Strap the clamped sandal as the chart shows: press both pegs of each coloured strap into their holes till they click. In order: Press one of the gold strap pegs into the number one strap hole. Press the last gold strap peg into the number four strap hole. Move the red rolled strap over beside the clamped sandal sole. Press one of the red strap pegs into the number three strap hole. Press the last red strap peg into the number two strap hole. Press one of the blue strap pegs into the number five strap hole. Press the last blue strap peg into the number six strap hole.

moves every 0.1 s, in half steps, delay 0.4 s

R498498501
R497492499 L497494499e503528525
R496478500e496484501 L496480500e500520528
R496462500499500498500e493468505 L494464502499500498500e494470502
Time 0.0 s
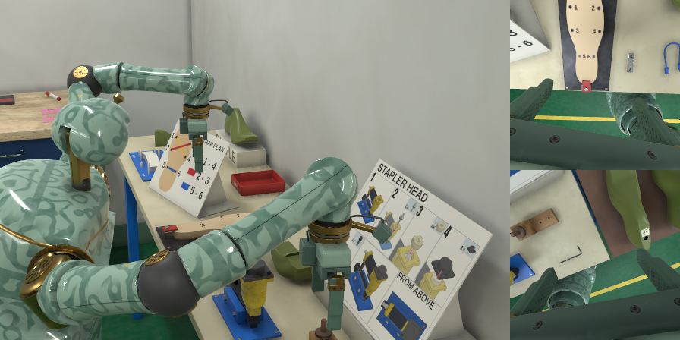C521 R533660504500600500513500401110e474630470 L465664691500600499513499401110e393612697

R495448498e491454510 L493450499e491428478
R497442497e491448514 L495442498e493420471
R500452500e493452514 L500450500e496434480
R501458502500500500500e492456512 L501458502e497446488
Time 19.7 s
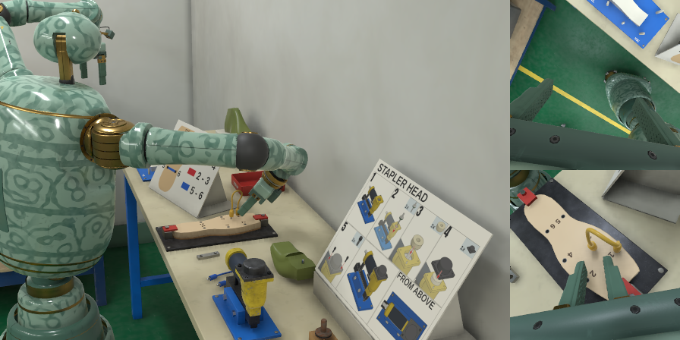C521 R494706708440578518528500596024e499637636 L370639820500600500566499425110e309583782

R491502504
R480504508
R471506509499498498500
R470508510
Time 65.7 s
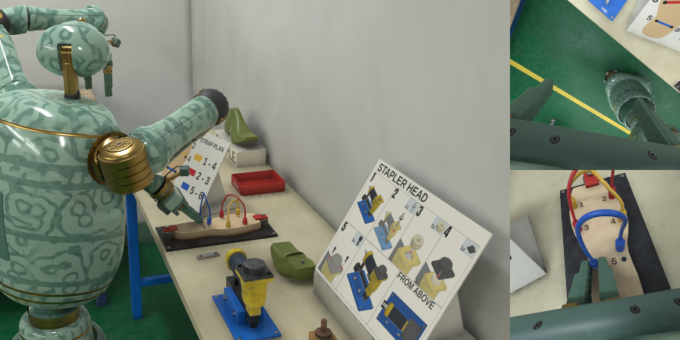C521 R465711704567570522532500405011e475620672 L382639783500600500566499425110e321583745

R499498498
hold
hold
hold
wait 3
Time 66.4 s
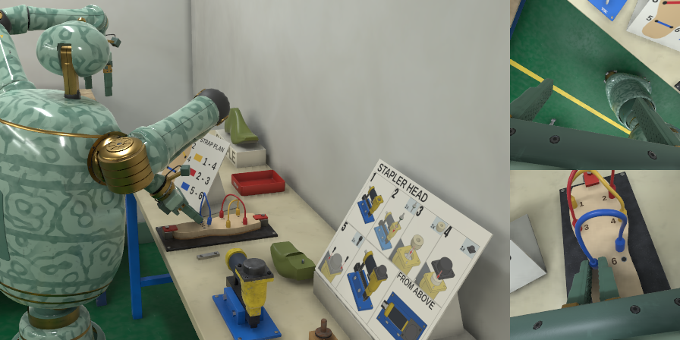C521 R465711704567571522532500405011e476620671 L382639783500600500566500425110e321583745

hold
R499498498500500500510
R499498498500500500507
hold
R500500500
R498500501
R492498497499500507500
R487494494496500517500
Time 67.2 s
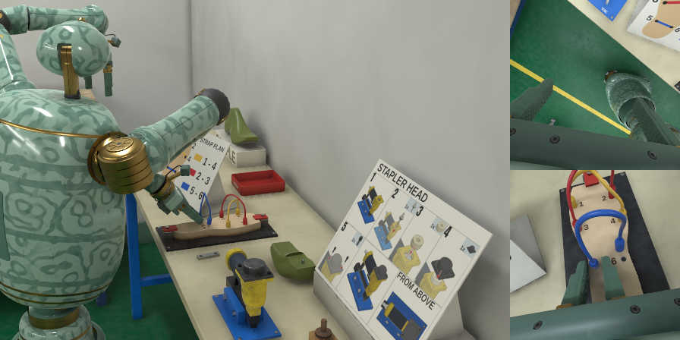C521 R465711704567571522532500405018e476620671 L382639783500600500566499425110e321583745

R482492492494500522500
R477492492491500527500
R477494490490500530500
R483492485491500527506
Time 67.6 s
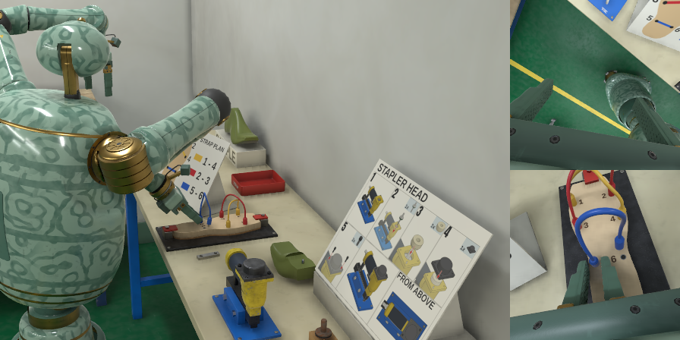C521 R464711703564574521532500405018e477620671 L382639783500600500566499425110e321583745

R503488471493500520500
R520486460494500513500
R522488463497500510500
R516490474499500507500
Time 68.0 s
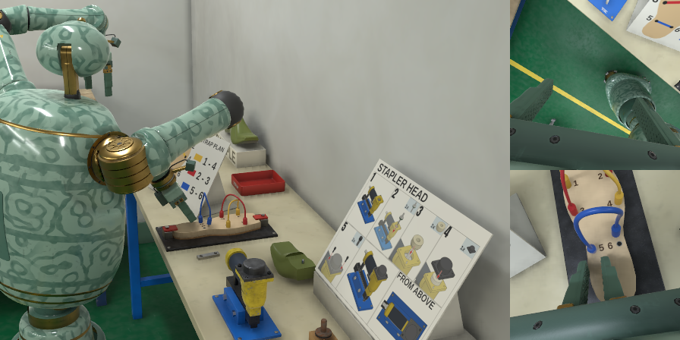C521 R459709701548586516532500405019e485620664 L382639783500600500566499425110e321583745

R508494488
hold
hold
R510502503
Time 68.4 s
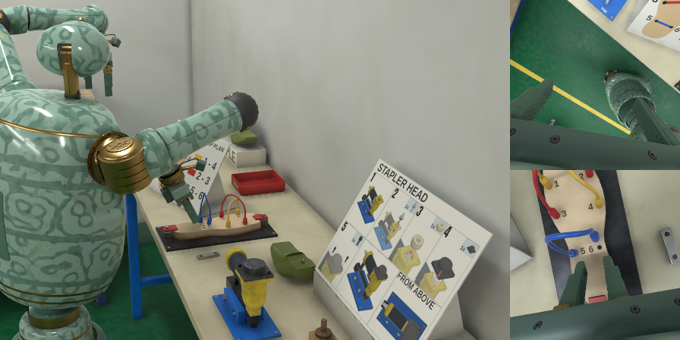C521 R463707694539591513532501405024e494618655 L382639783500600500566499425110e321583745

R522506506498500501500
R532510509
R534510510
R532506509
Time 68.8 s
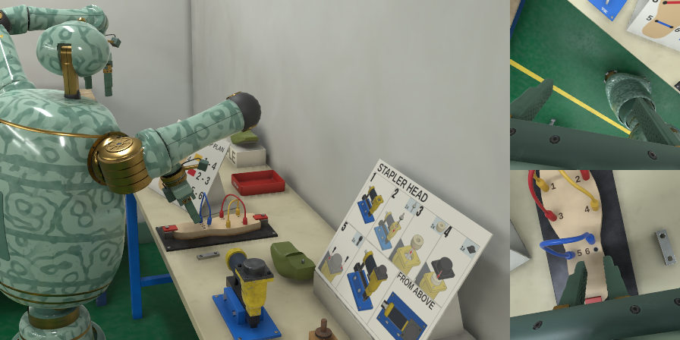C521 R464706694538592513532500405024e495618653 L382639783500600500566499425110e321583745

R525504507
R517502506
R510502503
R504500500
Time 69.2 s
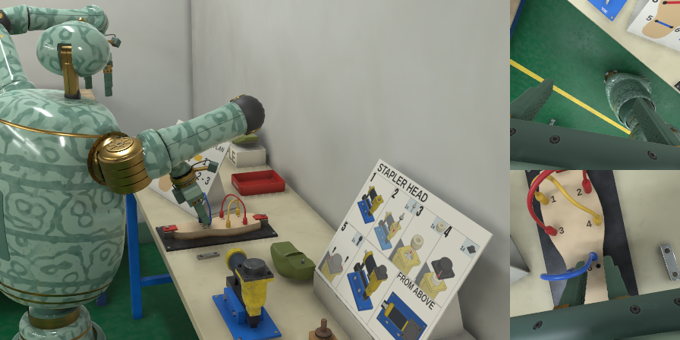C521 R470708696537592512532500405024e497619650 L382639783500600500566500425110e321583745

hold
R500500500500500500476
hold
hold
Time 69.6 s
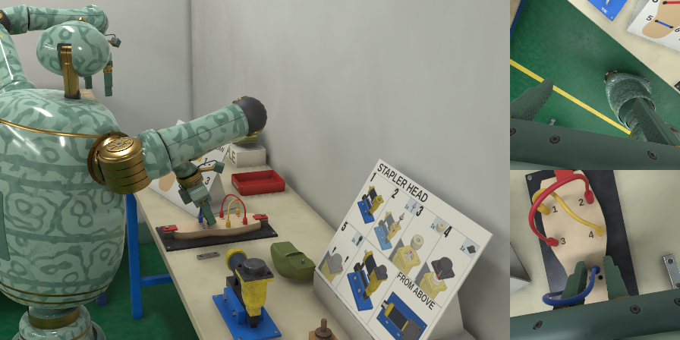C521 R474709697537592512532500405024e499619648 L382639783500600500566499425110e321583745

hold
hold
hold
R497488497501500497500
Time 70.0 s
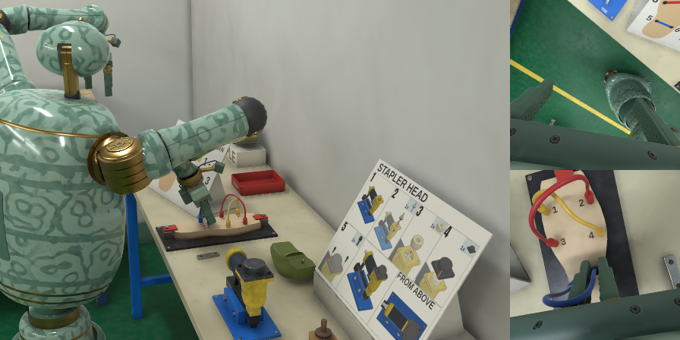C521 R474709697537592512532500405011e499619648 L382639783500600500566500425110e321583745

R494480496503502492500
R489482494507502484500
R483492490507500480500
R486498493506500483500
R490502496504500488500
R494502496501500493500
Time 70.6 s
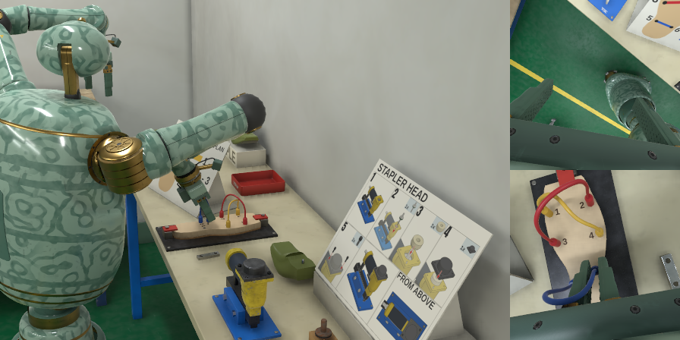C521 R473707696541590514531500405011e498618649 L382639783500600500566500425110e321583745

hold
hold
hold
R500500500
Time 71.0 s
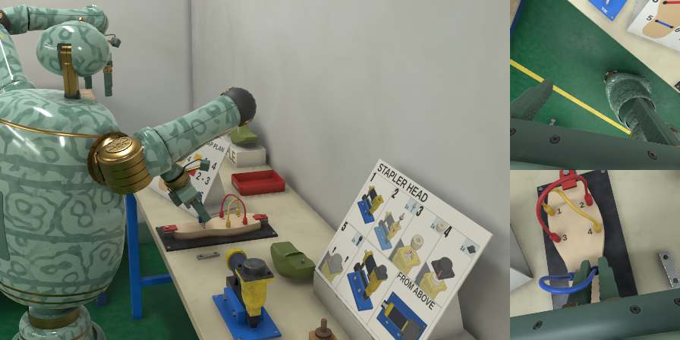C521 R470706695551584517531500405011e492616655 L382639783500600500566500425110e321583745

R500504500
R500508500
R500508500
R500508500
R499508498
R499508498
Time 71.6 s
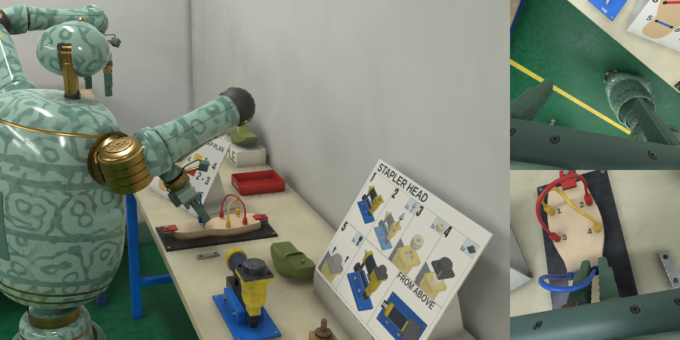C521 R470707695552584517531500405011e492616656 L382639783500600500566500425110e321583745

R499510498e507514497
R499510498e507516497
R499512498e503512501
R499514498e500510504
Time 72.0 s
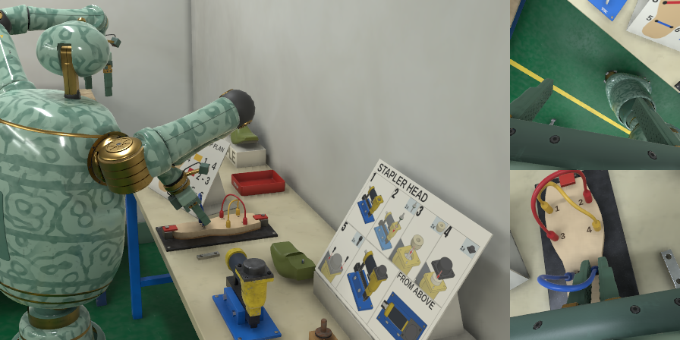C521 R471709695552584517531500405011e491617657 L382639783500600500566499425110e321583745

R499516498
R499516498
R499510498499500503500
hold
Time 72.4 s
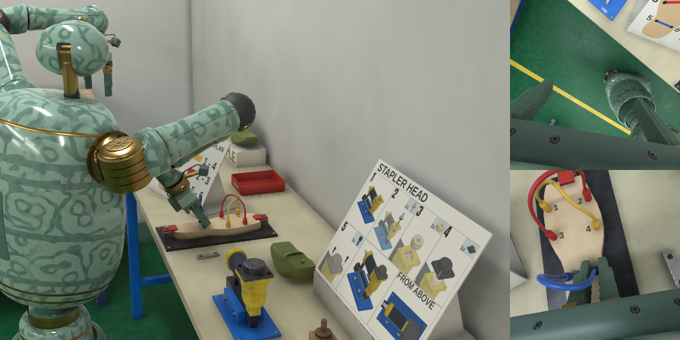C521 R471710695552583518531500405011e492619657 L382639783500600500566499425110e321583745

hold
R499506498
R499502498
R499500498
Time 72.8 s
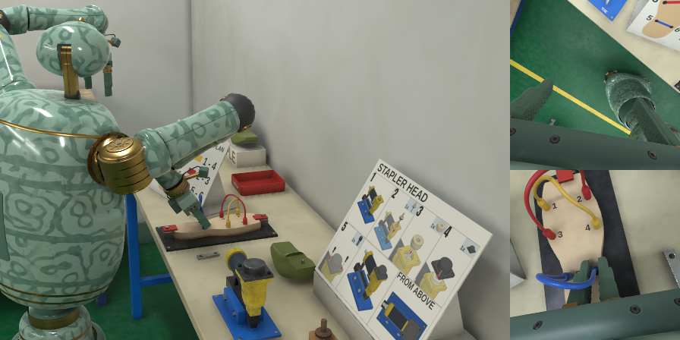C521 R471711695552583517531500405011e492620657 L382639783500600500566500425110e321583745

R499498498
hold
hold
R497498499500500500510
R497498499500500500507
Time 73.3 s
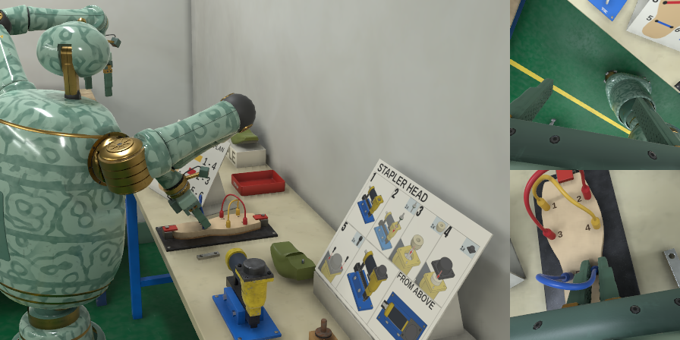C521 R471711695552584517531500405011e492620657 L382639783500600500566499425110e321584745

hold
hold
R497490499498500505500
R487474494496500512500
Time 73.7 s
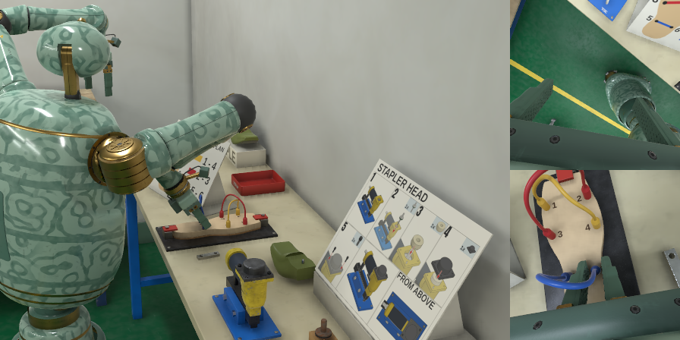C521 R470711695552584517532500405021e492620657 L382639783500600500566500425110e321584745

R477458490493500520500
R470444489491500527500
R468434489493500525500
R470430490493500516500
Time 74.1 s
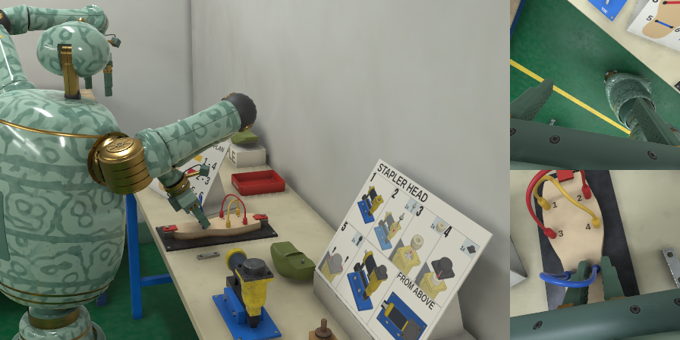C521 R470709695549585516531500405018e492619656 L382639783500600500566499425110e321584745

R473428491497500508522
R475428491
R479434491
R482444492
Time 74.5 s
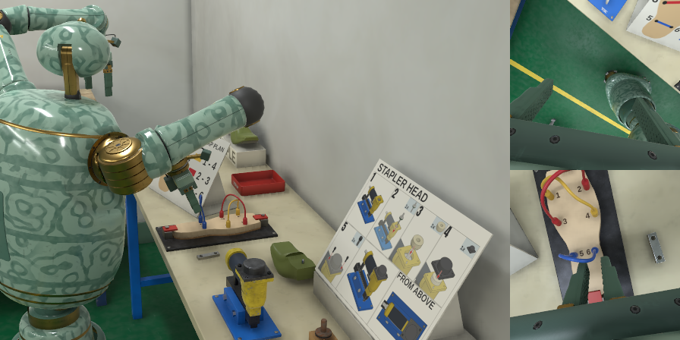C521 R463697693534593512531500405018e497613648 L382639783500600500566499425110e321584745

R485454495
R490466496
R495482498
R497494499
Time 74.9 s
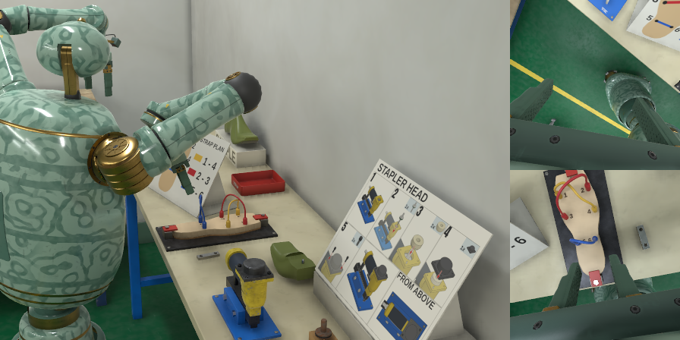C521 R458682691532594511531500405040e495604644 L382639783500600500566499425110e321583745

hold
hold
hold
hold
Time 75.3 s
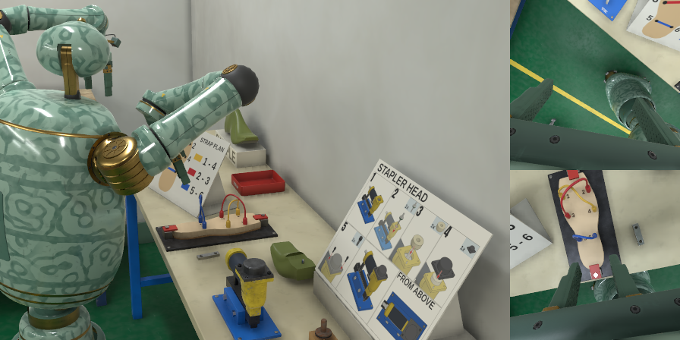C521 R456676690532594511531500405040e494600643 L382639783500600500566500425110e321583745

hold
hold
hold
hold
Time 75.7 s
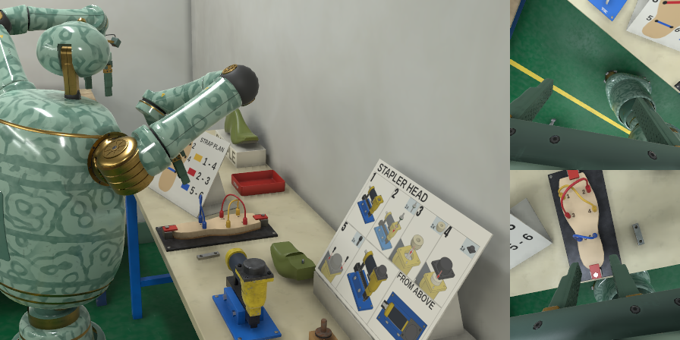C521 R456676690532594511531500405040e493599643 L382639783500600500566500425110e321584745

hold
hold
hold
hold
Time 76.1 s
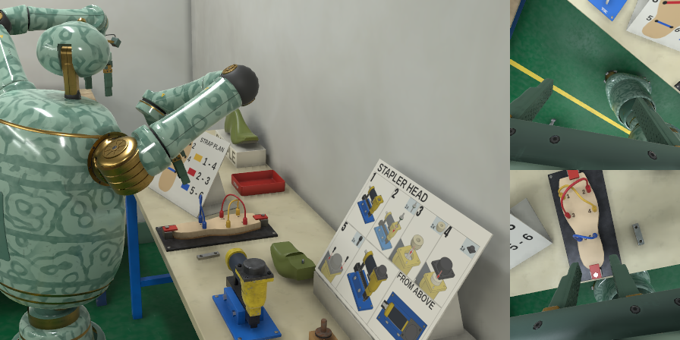C521 R456676690532594511531500405040e494599643 L382639783500600500566499425110e321584745

done
